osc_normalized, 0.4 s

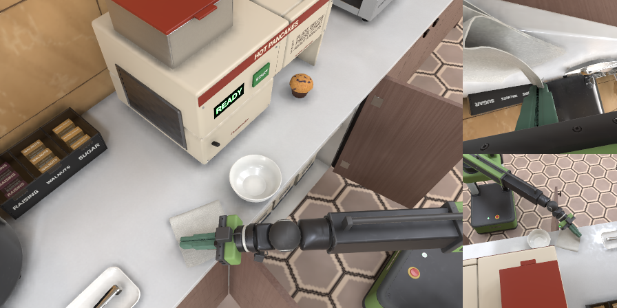R 795 688 50, 74 57 -36, -61 79 0, 2. Camera 503 858 953, 36 -42 -84, -75 -66 1

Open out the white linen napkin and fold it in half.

[0.354, -0.170, 0.186, 0.115, -0.158, -0.031, 1.00]
